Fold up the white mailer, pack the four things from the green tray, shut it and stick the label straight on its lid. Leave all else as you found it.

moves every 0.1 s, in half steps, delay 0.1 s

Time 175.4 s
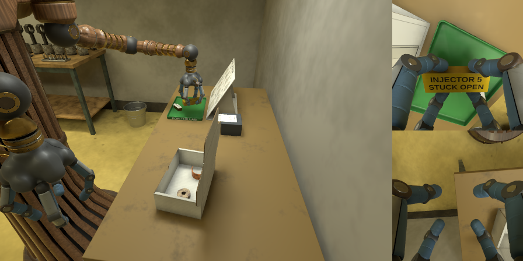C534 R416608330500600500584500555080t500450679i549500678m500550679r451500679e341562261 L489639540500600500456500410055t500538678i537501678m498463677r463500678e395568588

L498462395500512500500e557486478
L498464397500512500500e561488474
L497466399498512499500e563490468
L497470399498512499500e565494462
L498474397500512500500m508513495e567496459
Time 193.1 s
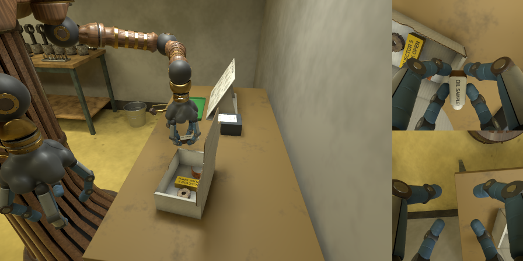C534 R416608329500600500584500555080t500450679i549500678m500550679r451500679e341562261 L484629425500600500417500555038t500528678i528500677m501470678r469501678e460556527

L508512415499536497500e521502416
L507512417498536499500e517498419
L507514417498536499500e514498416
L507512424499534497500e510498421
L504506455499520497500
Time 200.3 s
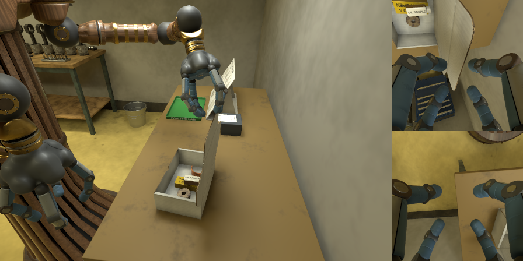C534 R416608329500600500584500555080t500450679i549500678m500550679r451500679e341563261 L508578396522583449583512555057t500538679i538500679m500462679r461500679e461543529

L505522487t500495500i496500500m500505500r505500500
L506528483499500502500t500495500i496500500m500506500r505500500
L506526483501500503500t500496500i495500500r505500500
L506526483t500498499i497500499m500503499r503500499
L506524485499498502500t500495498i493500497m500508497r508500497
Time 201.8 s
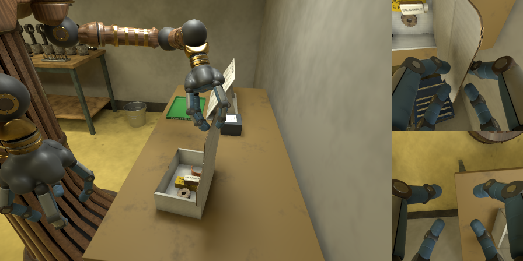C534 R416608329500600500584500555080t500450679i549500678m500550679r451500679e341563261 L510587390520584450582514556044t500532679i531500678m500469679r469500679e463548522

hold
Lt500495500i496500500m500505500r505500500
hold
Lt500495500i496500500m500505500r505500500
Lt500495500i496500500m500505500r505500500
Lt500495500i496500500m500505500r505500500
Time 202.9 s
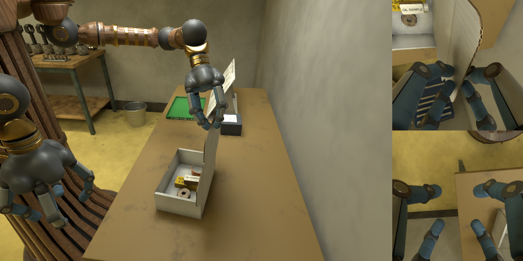C534 R416608329500600500584500555080t500450679i549500678m500550679r451500679e341563261 L510587390520584450582514556016t500518679i520500679m500482679r481500679e463548522

Lt500495500i495500500m500506500r506500500
Lt500495500i495500500m500502499r506500499
Lt500500499i495500499r507500499
Lt500497499i498500499m500505498r503500499
Lt500494497i493500496m500511495r507500496
Lt500490495i488500493m500516492r512499492
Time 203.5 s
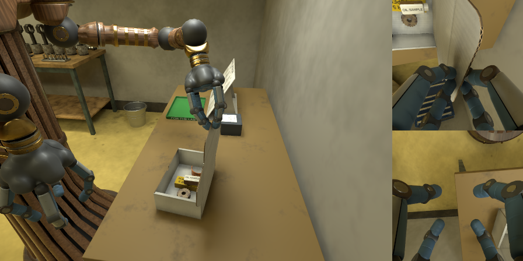C534 R416608329500600500584500555080t500450679i549500678m500550679r451500679e341563261 L510587390520584450582514556011t500515679i516500680m500484680r487501680e463548522

Lt500488493i485501491m499518490r515499490
Lm497517491
Lr514499492
Lm496516491
Li487502493r513498492
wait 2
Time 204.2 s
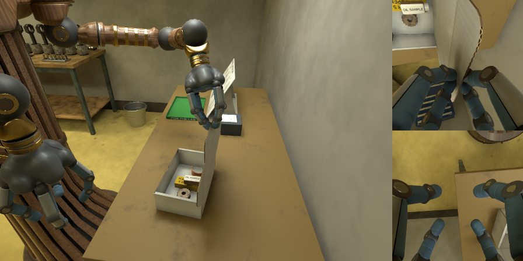C534 R416608329500600500584500555080t500450679i549500678m500550679r451500679e341563261 L510587390520584450582514555006t500513679i513499678m502487679r488501679e463548522

hold
Li488503493m495516491
hold
L490500505497502490500
L473502509494504476500e487508534
L461504513494504466500i488504493m494515491r514497492
L458508514492504463500
L459510513490506464500
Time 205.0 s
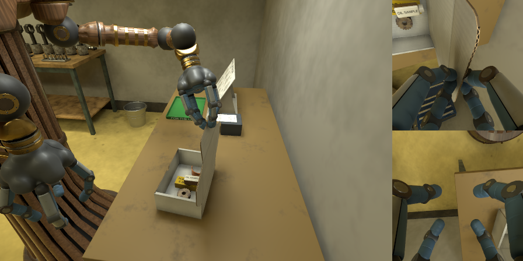C534 R416608329500600500584500555080t500450679i549500678m500550679r451500679e341562261 L506587391531579447585503553006t500513679i513499678m501487679r488501679e460549528

L464514512492508465500i488506493
L466518511494506464500
L471522510495506462500
L474528507495506462500i489508493r516495490
L478532507496506464500
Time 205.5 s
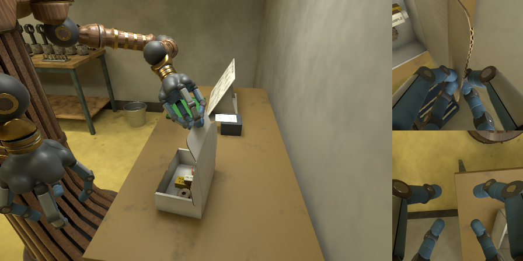C534 R416608329501600500584500555080t500450679i549500678m500550679r451500679e341563261 L496590393553559439584473547005t500513679i512498677m499488679r487502679e452564540

L483534506498506465500
L487536506499504463500
L490538505499504463500
L490538505499504463500
L492540504499502463500i490507494m497513492r515495491
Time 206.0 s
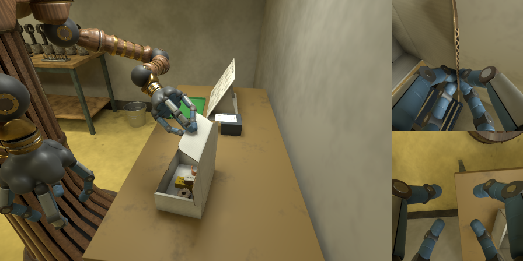C534 R416608329500600500584500555080t500450679i549500678m500550679r451500679e341563261 L493596394565540435574450544004t500512678i512500677m500488679r488501678e444579543

L497540503501500464500
L499540502501500464500
L502540501501500464500
L504540501501498464500
L508540501499496463500
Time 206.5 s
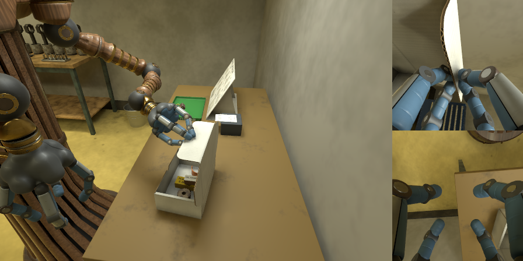C534 R416608329501600500584500555080t500450679i549500678m500550679r451500679e341563261 L492604394574515434553427543004t500512678i513500677m500488679r488501678e430598544

L511540500499496463500
L513540499501496464500i488508494m495514492r515493492
L511534498502496473500
L506522500502496488500
Li487508491r515491491
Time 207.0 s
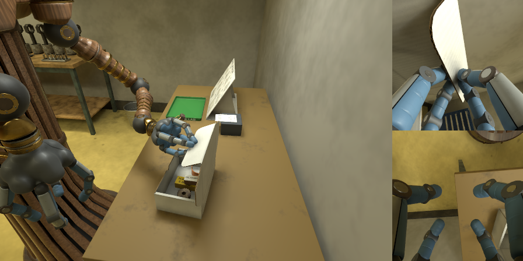C534 R416608329501600500584500555080t500450679i549500678m500550679r451500679e341563261 L494611394576489436525414545005t500512678i514500679m501488679r488502678e413617539

hold
hold
L499498502500500500500
hold
hold
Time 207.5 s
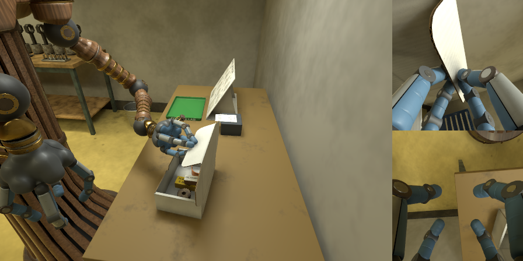C534 R416608329500600500584500555080t500450679i549500678m500550679r451500679e341563261 L494611394576486436523414546004t500512678i514500678m501488679r488502678e412618539

hold
L499498502500500500500
hold
hold
hold
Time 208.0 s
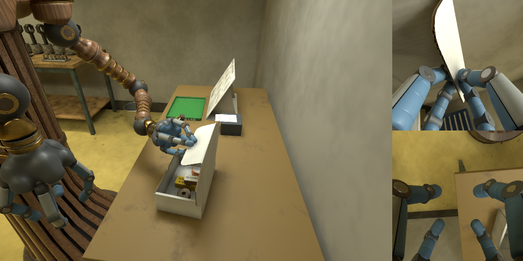C534 R416608329500600500584500555080t500450679i549500678m500550679r451500679e341563261 L494610394576485436523414546004t500512678i513500678m500489679r488502678e411618539

Lr514491491
Rt500505500i495500500m500495500r506500500 Lt500496497i493504496m497507496r507495496
Rt500511500i490500500m500489500r511500500 Lt500501500i499500500m500501500r499499500
Rt500511500i489500500m500489500r512500500 Lt500502500i501500500m500499500r498499500
Rt500512500i489500500m500488500r512500500 Lt500502500i502500500m500498500r497499500
Rt500502499i497500499m500497499r504500498 Lt500502499i502500499m500498499r497499500
Rt500511496i484500494m500484494r516500493 Lt500502500i503500500m500497500r497499500
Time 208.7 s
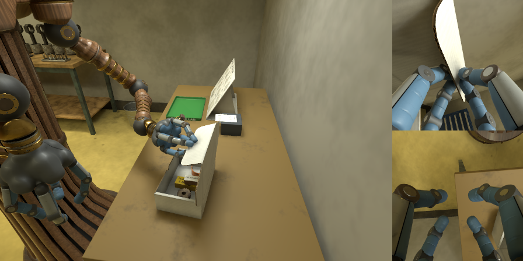C534 R416608329500600500584500555053t500464679i537500679m500537679r464500679e341562261 L494610393576486436523414546009t500515679i515499678m500487679r485503678e412618539

Rt500503500i497500500m500497500r503500500 Lt500509500i509500500m500490500r491498500
Ri499500502 Lt500516500i514500501m500485500r484496500
Rt500497501i504500502m500504502r495500502 Lt500519500i515500501m500484500r480496500
Rt500510496i486500494m500486494r514500494 Lt500510500i509500501r482495500
Rt500501501i499500501m500499501r500500501 Lt500502500r488496500
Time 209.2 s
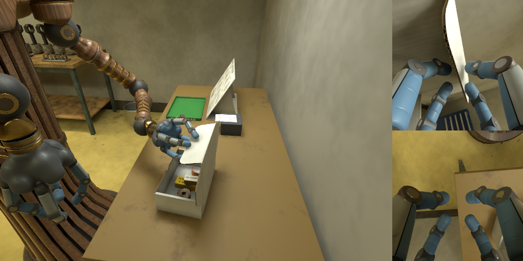C534 R416608329500600500584500555045t500468678i533500678m500532678r469500678e341562261 L494610394576486436523414546042t500533678i529499678m500472678r468502678e412618539

Rt500503499i494500498m500494498r506500498 Lt500497500
Rt500495503i506500504m500507504r492500504 Lr498497501
Ri504500502 Lr501497501
Lr504497501
Lr505497501
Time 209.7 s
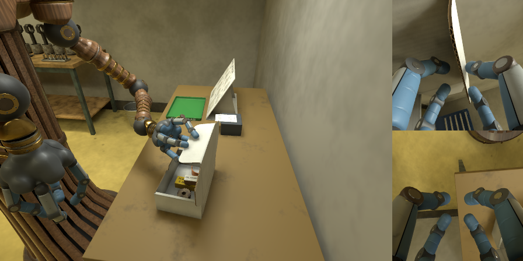C534 R416608329500600500584500555042t500469679i530500679m500531679r469500679e341562261 L494610394576486436523414546044t500532678i531499679m500468679r460500679e412618539

Lr506497500
Lr507497500
R518498504502488494500e504478495 L496494505499500508500r507498499
R553496507507466486500e507466492 L490488511498502523500r508498499
R576494509510450478500e510488497 L480482518496504528500r507499498
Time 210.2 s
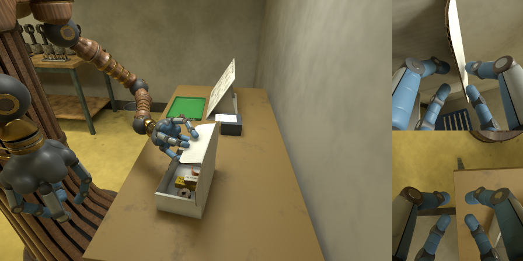C534 R419608330503600502579496561044t500468679i531500679m500532679r468500679e341561261 L493610394576490436528416547044t500532678i531499679m500468679r465499680e412617539

R585494508512446474500 L472478524492506527500r506499498
R585494508512446474500 L463476535492506523500r505500498
R582496509510446474500 L459478549495504519500
R576496509508450473500 L469486561498506523500r502500499e482456566
R564496507506460477500 L491492571500508530500r498501500e495428577
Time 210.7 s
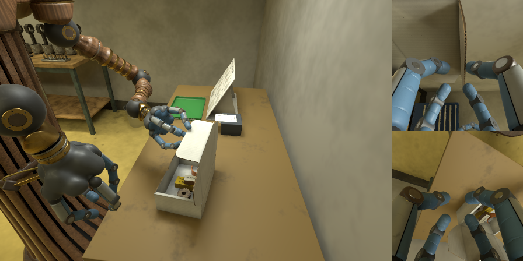C534 R443607332520596518537475590044t500468679i531500679m500532679r468500679e345563262 L485605403574504433548428549044t500532678i531499679m500468679r472498678e414608551

R555496506504466478500 L504494576500510534500r497502501
R553496507504468478500e514538514 L509496574502510535500
R549496505501470479500e518540515 L515496568505510534500t500499500
R547498505501472479500e517528513 L518494562505510534500r499500500
R545498504501474481500 L518494560503510533500
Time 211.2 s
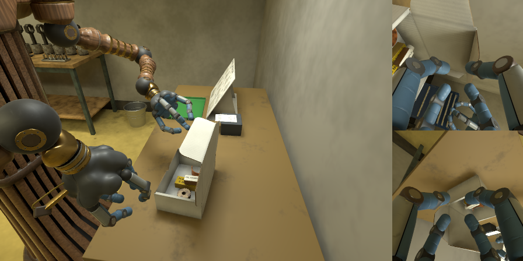C534 R459606334530591530501468595044t500468679i531500679m500532679r468500679e350571265 L486605422563526427572446543044t500532679i531499679m500468679r469500679e415580572

R541496505501476481500 L522496551503508531500
R541496505499476478500 L530496541506506530500
R542498503499478478500 L535496537506506530500
R542498503499478478500 L536496535506506530500t500501500
R540498502499478480500 L539496527506504530500
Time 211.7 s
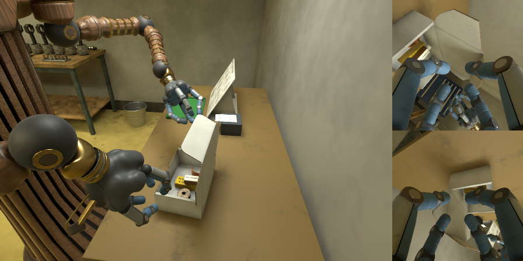C534 R472606336537584539473470592044t500468679i531500679m500532679r468500679e354576268 L493605434548545424588470537044t500531679i531499679m500468679r469500679e422541579

R537498503501478481500 L546496519509502529500
R537498505501480481500 L550496514509502529500
R537498503499480480500e518512509 L553496513507504528500
R542498503499478478500e522512510 L558496515509504529500e552368376
R547496505498474476500e527516514 L567494514511502534500e555386358
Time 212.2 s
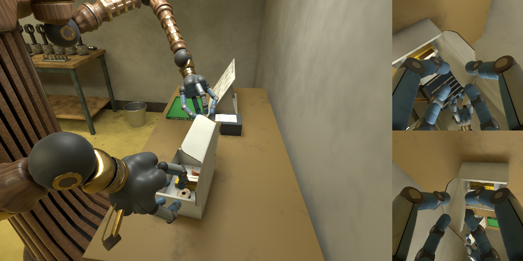C534 R483605337543577547449478583044t500468679i531500679m500532679r468500679e358580270 L507605439530560426594494533045t500532679i531499679m500468679r469500679e435502561

R550498504499472474500e532518518 L574494513512502536500e552422359
R539498504499480480500e525514513 L558496511511502528500e541462396
R516498504500492489500e512508507 L523498506506500513500e521488450
hold
R494494504
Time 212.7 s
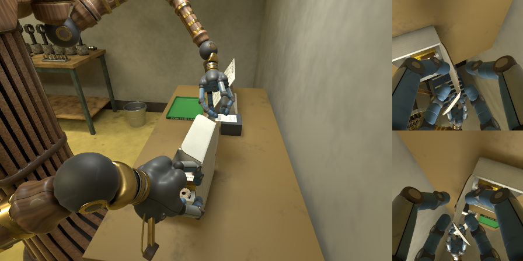C534 R493605338545570555432487573044t500468679i531500679m500532679r468500679e364583274 L520605442514570430594513532045t500532679i531499679m500468679r469500679e445484535

hold
hold
hold
R502500501 L501502498
hold
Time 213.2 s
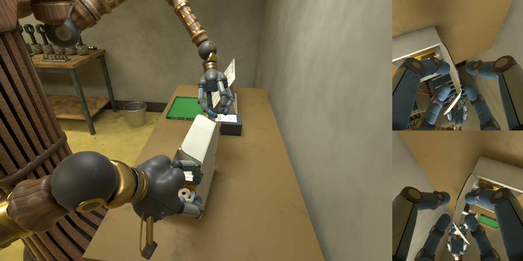C534 R493605338546570554433487573044t500468679i531500679m500532679r468500679e363584274 L520605442515570430594513533045t500532679i531499679m500468679r469500679e445484535

R499498504 L497500501
hold
hold
R504512512503500514500 L498512489503500514500e522510463
R513526522509500529500 L499526474507500528500e539518435
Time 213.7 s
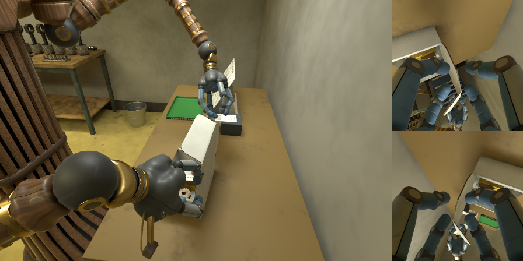C534 R493605338545571555433486573044t500468679i531500679m500532679r468500679e364584274 L520606442514571431593514533045t500532679i531499679m500468679r469500679e446484534

R518534526509500533500 L501534468510500531500e544526429
R518534526507500533500 L500534470510500531500e540532434
R513530528508500531500 L498530471510500531500e538540437
R509526527509500529500 L496526475509500529500e537548447
R505516517504500518500 L497516486506500517500e523534466
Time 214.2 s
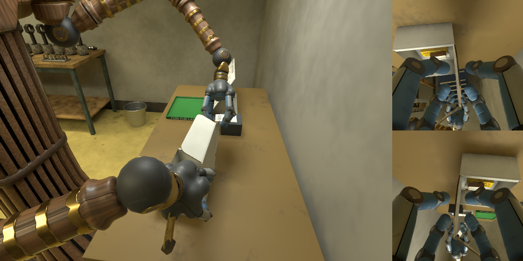C534 R497615346522576561441461571044t500468679i531500679m500532679r468500679e380579278 L520615433491576436585539535045t500532679i531499679m500468679r469500679e455491519

hold
L496498500500500500500
hold
L497498501
hold
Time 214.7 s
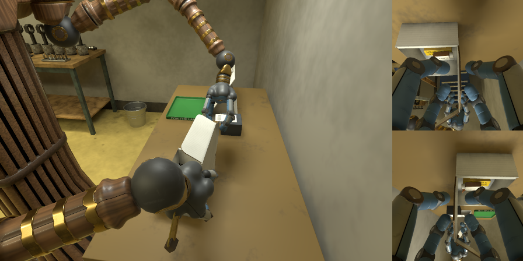C534 R497616347518577561443457570044t500468679i531500679m500532679r468500679e384577279 L519616432487577437583543536045t500532679i531499679m500468679r469500679e458494515

L501498503
hold
hold
hold
Rt500506500i495500500m500494500r506500500 Lt500496500i495501500m500505500r505500500
hold
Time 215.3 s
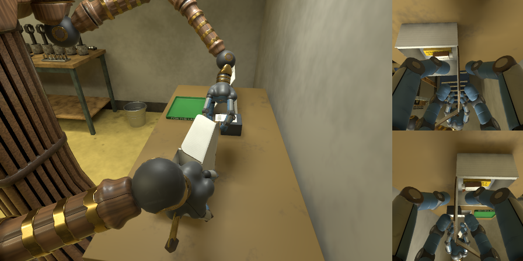C534 R498616347518577561443457570043t500469679i531500679m500532679r468500679e384577279 L519616432487577437583543536045t500532679i531499679m500468679r469500679e458494515

Rt500506500i495500500m500494500r506500500 Lt500496500i495500500r505500500
Rt500506500i495500500m500494500r506500500 Lt500496500i495500500m500505500r505500500
Rt500506500i495500500m500494500r506500500 Lt500496500i495500500m500505500r505500500
Rt500506500i495500500m500494500r506500500 Lt500496500i495500500m500505500r505500500
Rt500506499i494500499m500493499r506500499 Lt500496500i494500500m500505500r505500500
